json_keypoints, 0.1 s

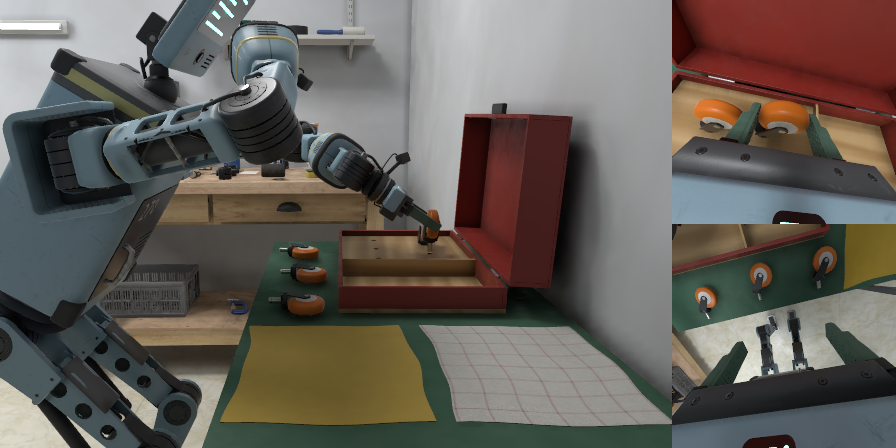R 352 -99 1073, 0 0 -100, 0 -100 0, 110. L 708 32 911, 84 -3 -55, -3 -100 0, 63. Base. Camera 471 -1185 1150, 2 98 -19, 100 -2 0
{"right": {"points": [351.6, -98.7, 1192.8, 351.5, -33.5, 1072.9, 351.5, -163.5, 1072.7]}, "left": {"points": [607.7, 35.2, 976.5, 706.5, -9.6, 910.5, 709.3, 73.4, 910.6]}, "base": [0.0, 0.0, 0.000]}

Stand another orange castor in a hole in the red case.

{"right": {"points": [351.5, -98.7, 1192.8, 351.4, -33.5, 1072.9, 351.4, -163.5, 1072.7]}, "left": {"points": [607.7, 35.8, 972.7, 706.8, -3.6, 907.0, 709.2, 68.4, 907.0]}, "base": [-0.1, -0.1, 0.000]}
